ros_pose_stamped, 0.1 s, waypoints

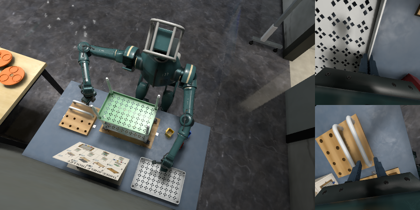R 374 -441 770, 5 -21 -98, -98 19 -9, 36. L 627 256 650, 0 -1 -100, -100 0 0, 4. Base. Camera 763 111 1949, -42 -3 -91, -30 95 10
right_pose: {position: {x: 0.3735, y: -0.4413, z: 0.7701}, orientation: {x: 0.629, y: -0.770, z: 0.097, w: 0.048}}
right_gripper: {position: 0.0359}
left_pose: {position: {x: 0.6266, y: 0.2555, z: 0.6501}, orientation: {x: 0.707, y: -0.707, z: 0.003, w: 0.003}}
left_gripper: {position: 0.0036}
base: {forward: 0.0000, left: 0.0000, turn_left: 0.000}

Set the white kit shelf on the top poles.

right_pose: {position: {x: 0.3739, y: -0.4413, z: 0.7701}, orientation: {x: 0.628, y: -0.770, z: 0.097, w: 0.045}}
left_pose: {position: {x: 0.6266, y: 0.2555, z: 0.6541}, orientation: {x: 0.705, y: -0.709, z: 0.005, w: -0.002}}
left_gripper: {position: 0.0005}
base: {forward: -0.0004, left: 0.0001, turn_left: 0.000}
